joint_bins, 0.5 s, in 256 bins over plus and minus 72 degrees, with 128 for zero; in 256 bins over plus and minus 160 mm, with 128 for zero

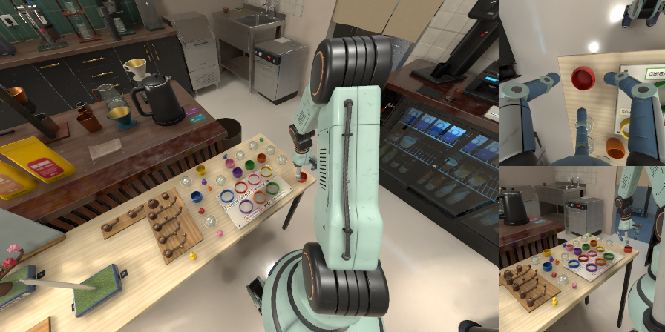R joints 35 34 113 -22 28 -74, 322 -321 86, -13 -21 -97, 50 83 -25, 76, tips 0 -46 146, 40 23 147, -40 23 147. Torso joints 289. Base. Camera 35 169 754, 52 -34 -78, -54 -84 0

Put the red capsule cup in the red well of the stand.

142 129 124 178 131 74 137 128 128 128 128 128 128 128 128 128 128 128 128 128
